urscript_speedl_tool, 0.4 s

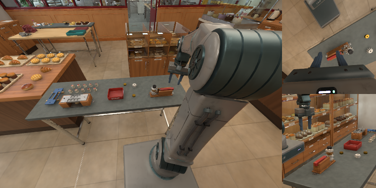R 214 394 465, 0 100 -1, -95 0 33, 46. Base. Camera 636, 0 74 67, 100 0 0

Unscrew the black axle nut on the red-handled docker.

speedl(in_tool([-0.094, 0.233, 0.058, 0.02, 0.00, 1.65]), a=5)
rq_move(148)
set_base([0.000, 0.000, 0.000])
